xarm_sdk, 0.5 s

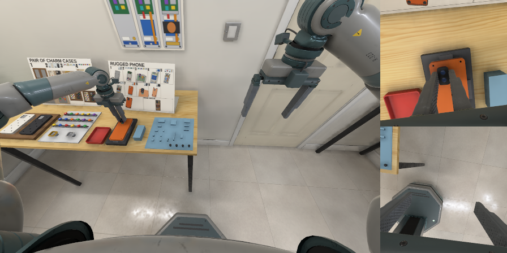R 467 -234 1088, 0 0 -100, 0 -100 0, 128. L 638 430 855, 0 0 -100, 0 -100 0, 22. Base. Camera 134 4 1381, 66 3 -75, 5 -100 0
right.set_servo_cartesian([466.8, -234.4, 1088.3, -179.9, 0.1, 0.0])
right.set_gripper_position(850)
left.set_servo_cartesian([638.4, 430.4, 855.0, 179.9, 0.0, -0.3])
left.set_gripper_position(143)
base.move(0.0, 0.0, 0.0)

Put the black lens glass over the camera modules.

left.set_servo_cartesian([638.4, 430.4, 846.2, 180.0, 0.1, 0.2])
left.set_gripper_position(77)
